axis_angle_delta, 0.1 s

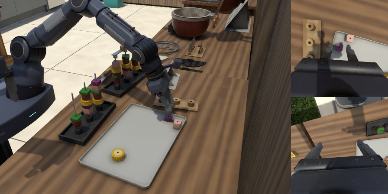R 421 -200 252, 0 0 -100, 0 100 0, 110. L 692 266 72, 41 10 -91, 24 -97 0, 42. Base. Camera 1011 -494 627, -41 74 -54, 88 48 0

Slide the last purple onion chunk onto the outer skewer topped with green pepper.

right position: 0.0 0.0 0.0
left position: 0.0 0.0 -0.3; rotation: 0.05 -0.03 -1.00 0.2
base: 0.0 0.0 0.0
